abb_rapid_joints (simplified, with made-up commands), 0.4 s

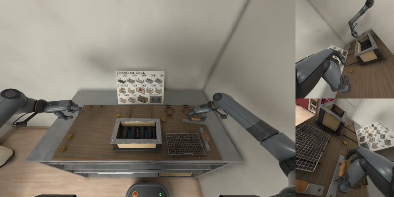R joints 20 61 -24 89 94 -69 -61, 534 -345 88, -3 -3 -100, 32 95 -4, 36, tips 17 11 116, 27 83 117, 6 44 64, -13 41 57. L joints -12 70 17 102 122 -73 -67, 458 403 231, 13 -28 -95, -40 86 -31, 23, tips 17 -19 108, 26 -73 109, 6 -44 74, -13 -40 66. Torso joints 777. Base. Head 0 45. Camera 131 0 694, 71 0 -71, 0 -100 0
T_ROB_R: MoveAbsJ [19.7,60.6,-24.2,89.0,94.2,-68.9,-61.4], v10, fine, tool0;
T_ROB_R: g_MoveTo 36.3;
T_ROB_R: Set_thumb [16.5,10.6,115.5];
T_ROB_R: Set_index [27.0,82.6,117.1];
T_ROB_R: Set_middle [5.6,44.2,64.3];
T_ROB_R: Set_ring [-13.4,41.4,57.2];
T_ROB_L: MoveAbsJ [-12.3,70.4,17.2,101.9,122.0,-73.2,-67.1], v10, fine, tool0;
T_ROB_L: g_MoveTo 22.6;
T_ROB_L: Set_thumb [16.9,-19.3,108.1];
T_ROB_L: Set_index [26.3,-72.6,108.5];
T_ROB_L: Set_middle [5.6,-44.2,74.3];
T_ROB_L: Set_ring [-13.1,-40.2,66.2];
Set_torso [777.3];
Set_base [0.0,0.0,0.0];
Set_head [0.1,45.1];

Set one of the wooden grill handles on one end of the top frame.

T_ROB_R: MoveAbsJ [16.6,66.4,-27.1,108.6,80.9,-60.7,-24.9], v200, fine, tool0;
T_ROB_R: g_MoveTo 21.4;
T_ROB_R: Set_thumb [18.9,24.5,113.7];
T_ROB_R: Set_index [26.0,68.5,114.9];
T_ROB_R: Set_middle [5.6,45.2,63.6];
T_ROB_R: Set_ring [-13.4,42.3,56.3];
T_ROB_L: MoveAbsJ [-12.5,70.5,17.3,102.0,122.0,-73.2,-67.1], v10, fine, tool0;
T_ROB_L: Set_index [26.7,-73.2,108.5];
T_ROB_L: Set_middle [5.6,-44.3,73.8];
T_ROB_L: Set_ring [-13.3,-40.6,66.1];
Set_head [0.1,45.2];
